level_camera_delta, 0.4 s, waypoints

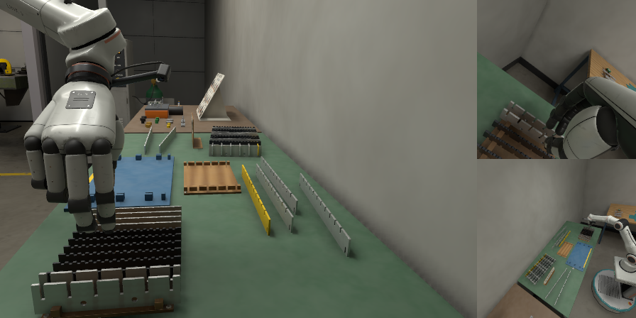R -193 220 474, 1 100 -3, 16 -3 -99, 12, tips 21 50 176, 33 83 178, 9 83 178, -14 57 94, -30 55 85. Base. Camera 344, 1 26 96, 100 -2 0

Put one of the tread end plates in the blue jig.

R515519449498502499501t500500500i500500500m500500500r500500500l501500500
